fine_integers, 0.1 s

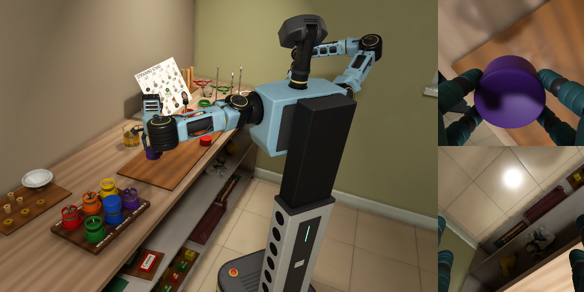R 394 -263 284, 0 0 -100, 0 100 0, 112, tips 19 -66 131, 19 66 131, -19 66 131, -19 -66 131. L 345 463 155, 1 0 -100, 99 17 1, 45, tips 19 30 131, 19 -32 131, -19 -31 131, -19 29 131. Base. Camera -861 782 927, 76 -40 -51, -43 -90 6
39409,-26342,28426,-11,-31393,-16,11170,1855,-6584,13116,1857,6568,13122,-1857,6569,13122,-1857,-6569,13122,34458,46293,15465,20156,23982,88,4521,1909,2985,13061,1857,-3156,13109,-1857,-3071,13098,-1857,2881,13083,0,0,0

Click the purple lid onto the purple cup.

39407,-26348,28422,-11,-31409,-9,11170,1855,-6583,13117,1857,6567,13123,-1857,6567,13123,-1857,-6567,13123,28824,51321,15399,20227,24061,38,3024,1858,644,12329,1857,516,11714,-1857,506,11700,-1857,-534,11712,3,-6,-2
